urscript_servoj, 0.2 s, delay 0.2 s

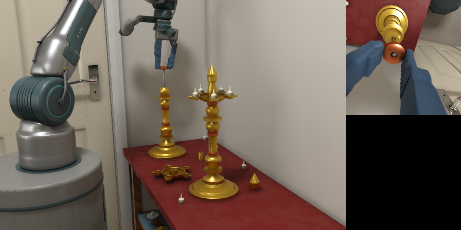R joints -37 32 71 5 81 -47, 504 378 357, -12 1 -99, -98 13 12, 32. Torso joints 127. Base. Camera -44 -1101 520, 36 90 -22, 92 -38 -3
servoj([-0.6395, 0.5652, 1.2427, 0.0851, 1.4221, -0.8119])
rq_move(166)
set_torso([0.127])
set_base([0.000, 0.000, 0.0000])

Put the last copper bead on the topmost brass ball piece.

servoj([-0.6401, 0.5989, 1.3514, 0.0876, 1.2806, -0.8238])
rq_move(189)
